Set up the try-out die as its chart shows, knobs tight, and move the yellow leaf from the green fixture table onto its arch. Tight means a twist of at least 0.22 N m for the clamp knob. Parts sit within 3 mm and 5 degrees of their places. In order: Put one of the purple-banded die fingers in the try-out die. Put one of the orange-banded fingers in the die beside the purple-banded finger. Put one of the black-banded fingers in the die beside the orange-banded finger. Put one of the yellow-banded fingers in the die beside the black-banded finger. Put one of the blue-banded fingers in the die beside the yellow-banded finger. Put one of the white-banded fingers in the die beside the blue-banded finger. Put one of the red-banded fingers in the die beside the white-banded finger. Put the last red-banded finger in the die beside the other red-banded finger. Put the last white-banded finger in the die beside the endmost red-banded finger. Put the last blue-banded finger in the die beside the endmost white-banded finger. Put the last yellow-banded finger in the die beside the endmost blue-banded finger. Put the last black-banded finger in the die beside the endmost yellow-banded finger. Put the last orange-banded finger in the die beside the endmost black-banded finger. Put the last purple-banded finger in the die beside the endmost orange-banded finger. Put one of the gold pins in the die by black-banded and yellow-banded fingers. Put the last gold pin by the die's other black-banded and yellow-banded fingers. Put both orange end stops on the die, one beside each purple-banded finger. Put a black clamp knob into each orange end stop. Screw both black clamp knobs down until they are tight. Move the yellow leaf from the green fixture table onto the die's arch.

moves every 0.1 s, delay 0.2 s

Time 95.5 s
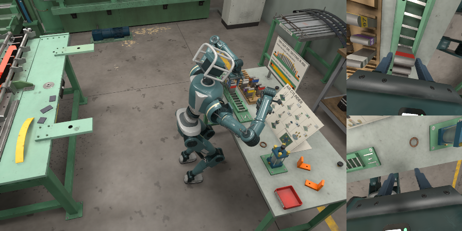C547 R639784508500600500523500403054e605761449 L620812625501600500402501478061e582750690

L522488499e510492489
L536494499
L546499499
L551504499
L552506499501500500500
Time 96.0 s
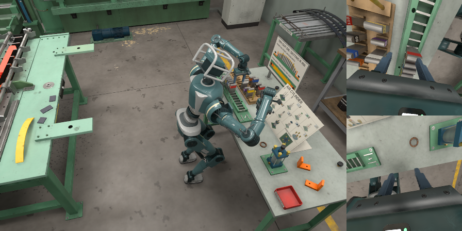C547 R638784508500600500523500403054e605761449 L632803625500600500402500478064e585746686

L552507499e529504476
L553507498e529505474
L553507498e529509473
L551507499e528511472
L548506499
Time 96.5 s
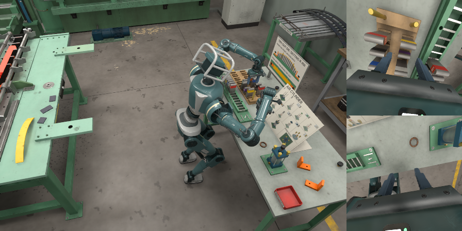C547 R638784508500600500523500403054e605761449 L660806624500600500402500478064e602749674

L537505499
L524503499
L512501500
L504501500
hold
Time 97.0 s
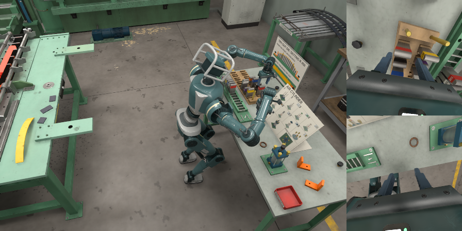C547 R639784508500600500523500403054e605760449 L680808623500600500402500478064e614754660

hold
L500506500
L501514500
L500522500
L500525500500501499500
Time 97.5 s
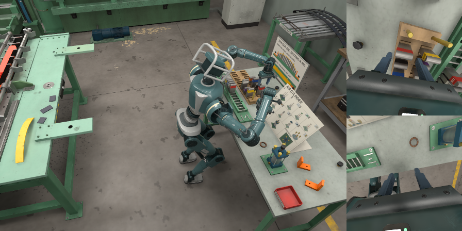C547 R638784508500600500523500403054e605760449 L680810623500600500402500478064e615755660

L500523500
L500517500
L500509500
hold
hold
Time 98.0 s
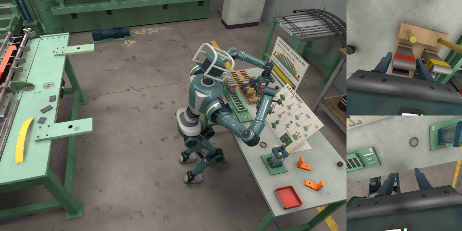C547 R639784508500600500523500403054e605760449 L680821623501600500402501479064e616760662

L500500500500500500460
L500500500500500500460
L500500500500500500460
L500499500500500500460
L500498500500500500490
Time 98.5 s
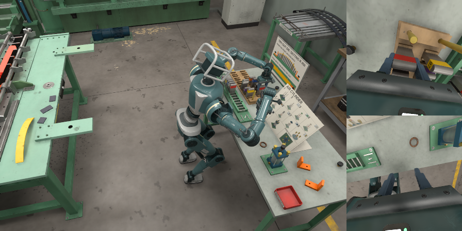C547 R638784508500600500523500403054e605760449 L680822623501600500402501479050e616760662

L500493500500500500490
L500484500500500500490
L501468499
L499457499
L494453499500500499500
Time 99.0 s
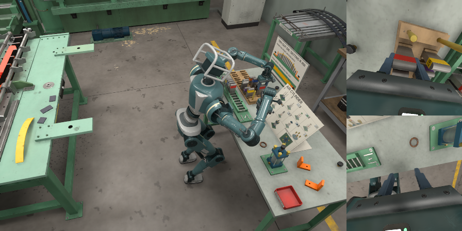C547 R639784509500600500523500403054e605761449 L681818623500600500402500479050e616760661

L490456499e490478499
L485464499e488480503
L480472498e487484508
L474479497e484486513
L469484496e482487516
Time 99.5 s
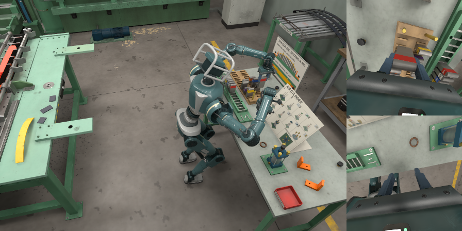C547 R639784508500600500523500403054e605761449 L675798623501600500402501479050e611750661

L463491496e480490519
L458496495e478492521
L453500495e477493522
L450502495e476494522
L448505494e476496520
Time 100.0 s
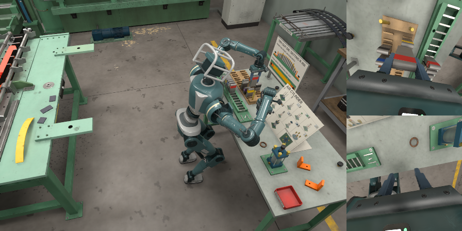C547 R639784508500600500523500403054e605761449 L656793621501600500402502479050e601744670

L450507494e478497517
L456510495e481499515
L462513496e486501512
L470519496e492504509
L478522497e496505507
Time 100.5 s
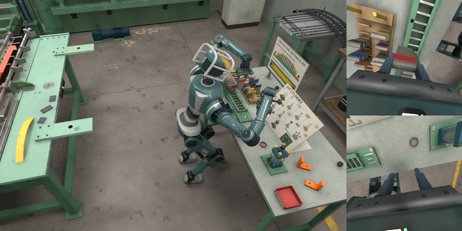C547 R639784508500600500523500403054e605761449 L630799618502600501402502479050e589742681

L488520498500499500500e500505504
L495514499e502504502
L498507500e501502501
L499500500
hold
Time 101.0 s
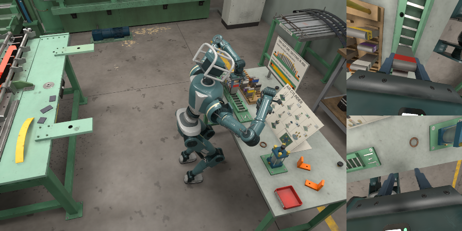C547 R639784508500600500523500403054e605761449 L622810617502600500402502478050e588745684

hold
L499500501500501500500
L499504502
L499507502
L500508501
L500510500
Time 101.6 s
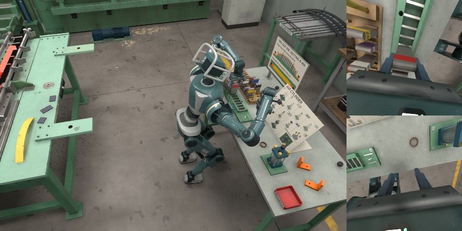C547 R639784508500600500523500403054e605761449 L622811618502600500402502479050e588746685

L500511499
L500510499
L499507500
L499503500
hold
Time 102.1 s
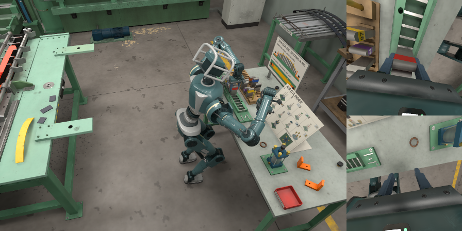C547 R639784509500600500523500403054e605761449 L622818618501600501402501479050e590749685

hold
L500497500
hold
hold
hold
L500500500500500500511
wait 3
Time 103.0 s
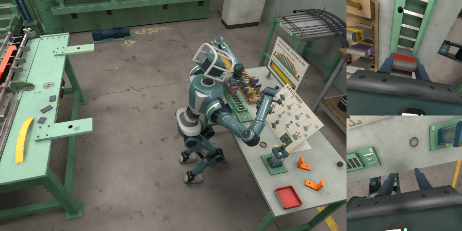C547 R639784508500600500523500403054e605761449 L622819618501600500402501479053e590749685

L500498500
L500492500
L500482500
L500471500
L501467501500500500503
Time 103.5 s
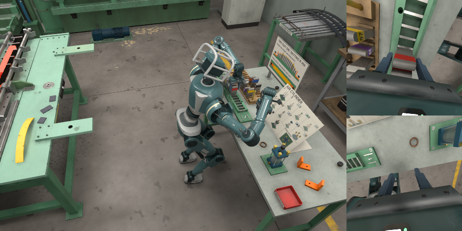C547 R639784508500600500523500403054e605761449 L622817618501600500402501479061e590749685

L505474504
L512485511500500501500
L523494521e497504505
L532501530e498508506
L537507535e501512507
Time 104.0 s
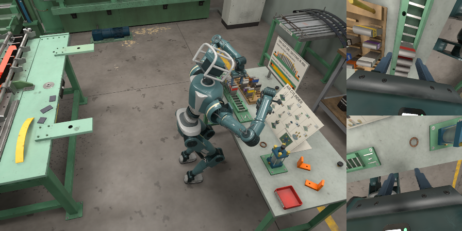C547 R638784508500600500523500403054e605761449 L624804620501600500402501479064e586746686

L539510536e505514505
L538511535500500500500e507513503
L533510530e507510501
L524508522500500500500
L514505513
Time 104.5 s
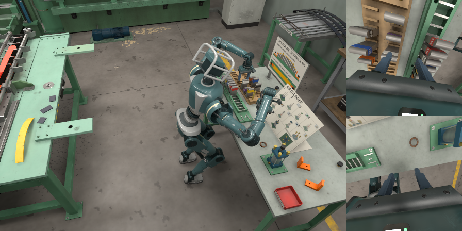C547 R639784508500600500523500403054e605761449 L644807638500600500402500479064e587752688

L506502505
L502500501
hold
hold
L500506500
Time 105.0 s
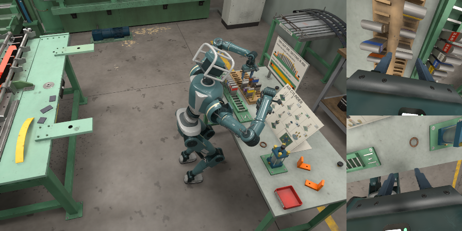C547 R638784508500600500523500403054e605761449 L651809645500600499402500479064e589754688

L500514500
L500522501
L500525501501500499500
L500522501
L500516500500500500500
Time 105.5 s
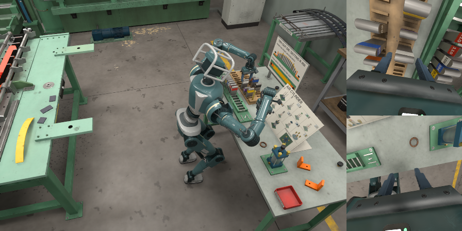C547 R639784508500600500523500403054e605761449 L651816645500600500402500479064e590756689

L500509500
L500503500
hold
L500500500500500500460
L500500500500500500460
L500500500500500500460
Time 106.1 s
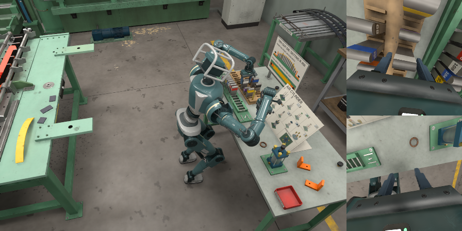C547 R638784508500600500523500403054e605761449 L651822645501600500402501479064e591759690

L500500500500500500460
L500499500500500500490
L500493500500500500490
L500484500500500500490
L501468499e496485496
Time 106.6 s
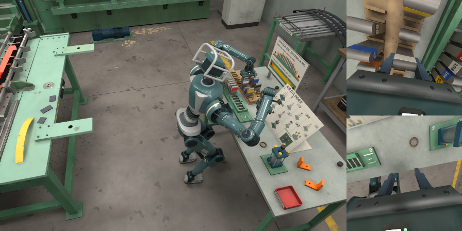C547 R639784508500600500523500403054e605761449 L651822645500600500402500479050e591759690

L500457497
L496452494
L491456489
L486462482500500499500
L481469474
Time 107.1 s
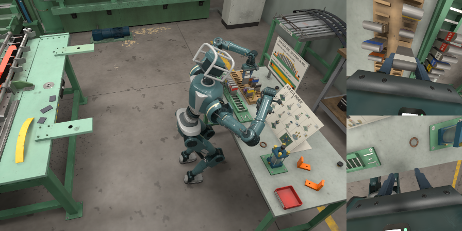C547 R639784508500600500523500403054e605761449 L650804643500600500402500479050e589753688

L475473467e496482491
L471476463e496480489
L471477463e497481488
L471478463e499481486
L474482466e499483487
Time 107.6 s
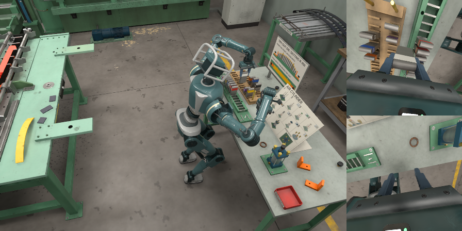C547 R639784508500600500523500403054e605761449 L637790627501600500402501479050e587744684

L477488470e500486488
L482500477e501492491
L487512484e503497495
L493525490e506503499
L497535495e508508502
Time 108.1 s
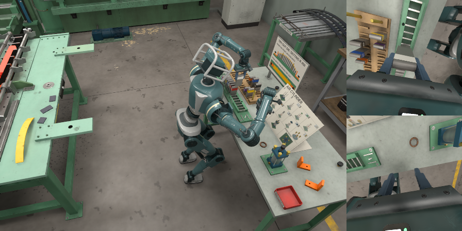C547 R639784508500600500523500403054e605761449 L625786612501600500402501479050e587736677

L499541499e510512503
L499540500e510512502
L499530500
L500517500
L500506500500500499500
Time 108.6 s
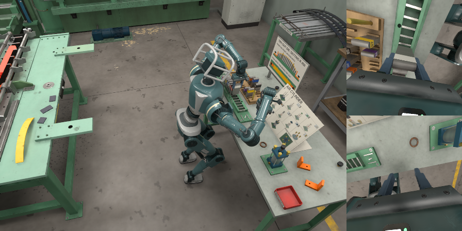C547 R639784508500600500523500403054e605761449 L623807610501600500402501479050e592741678

hold
hold
hold
L500500502500499501500
L499503503
L499506502
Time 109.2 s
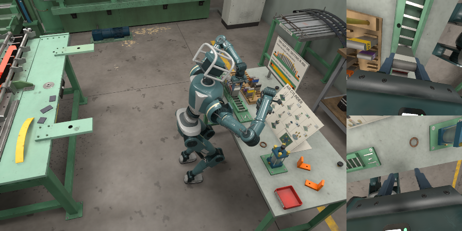C547 R639784508500600500523500403054e605761449 L623811610501600500402501479050e593743678

L499507501501500500500
L500509500
L500511500
L500510500
L499508500
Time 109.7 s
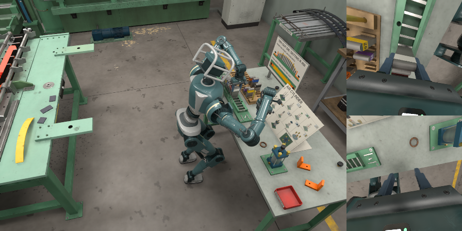C547 R639784508500600500523500403054e605761449 L623815611501600501402501478050e594744678

hold
L500499500
hold
hold
L500497500
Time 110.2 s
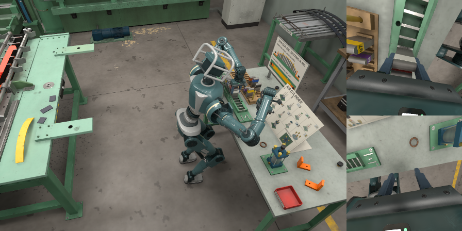C547 R639784508500600500523500403054e605761449 L623819611500600501402501478050e596746678

hold
hold
hold
L500500500500500500511
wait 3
L500498500
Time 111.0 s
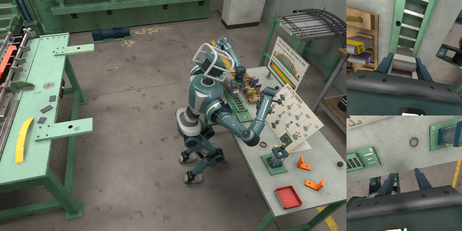C547 R638784508500600500523500403054e605761449 L623819611500600501402501478061e596746678

L500492500
L500482500
L500470500
L501466501500500500503
L505473504
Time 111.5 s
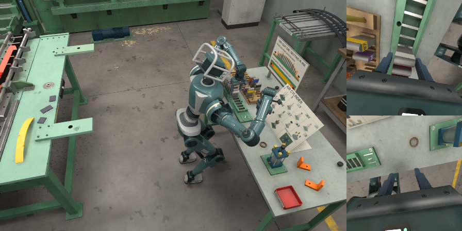C547 R639784508500600500523500403054e605761449 L623813611501600501402501478061e595745678

L514484510
L526493520e498504505
L536499528e500508506
L541503532e503512506
L542507533e507513504
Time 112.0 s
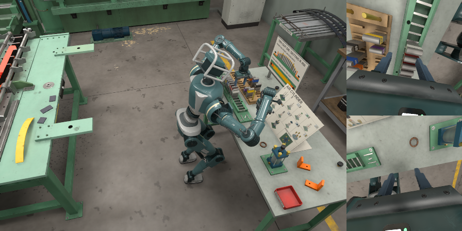C547 R638784508500600500523500403054e605761449 L632803617500600501402501478064e591743680

L543508534500500500500e509512502
L543508534e511512499
L543509533e513512496
L543509533
L542508532
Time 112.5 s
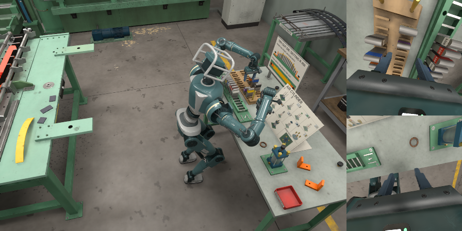C547 R638784508500600500523500403054e605760449 L655806635500600500402500478064e595750682

L536506528
L526504520
L516503511
hold
L502500500
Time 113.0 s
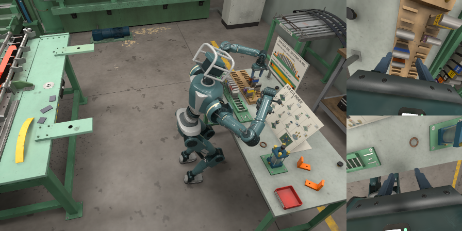C547 R639784508500600500523500403054e605761449 L673810649500600500402500478064e603756678

hold
hold
L500506500
L501514500
L501522500
L501525500
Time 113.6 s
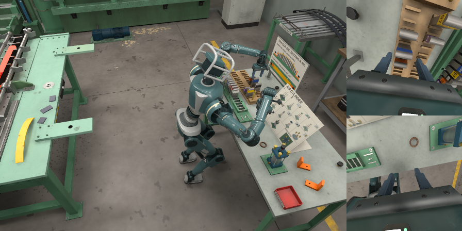C547 R638784508500600500523500403054e605760449 L674811650500600500402500478064e604757677

L501522501
L500517501
L500509500
hold
hold
